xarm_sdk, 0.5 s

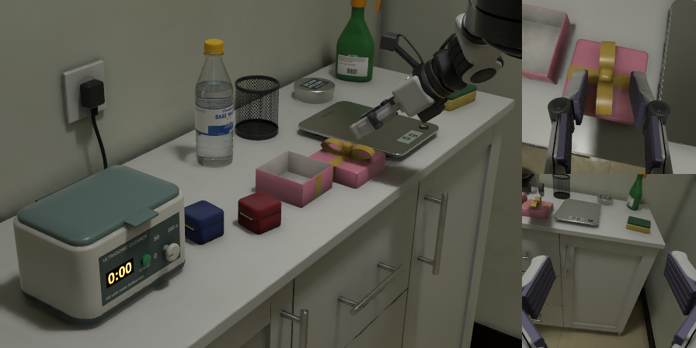R 591 -341 208, 69 72 -7, 71 -67 20, 96. L 742 180 92, 43 61 -66, 82 -57 0, 38. Camera -539 565 646, 89 -15 -44, -15 -99 2
right.set_servo_cartesian([591.4, -340.9, 208.0, 110.2, -77.9, 116.1])
right.set_gripper_position(850)
left.set_servo_cartesian([742.5, 180.2, 91.8, 180.0, -48.6, 55.0])
left.set_gripper_position(338)

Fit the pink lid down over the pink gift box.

right.set_servo_cartesian([591.5, -341.1, 207.8, 110.0, -77.8, 116.2])
left.set_servo_cartesian([748.6, 192.7, 77.8, 179.9, -48.7, 54.4])
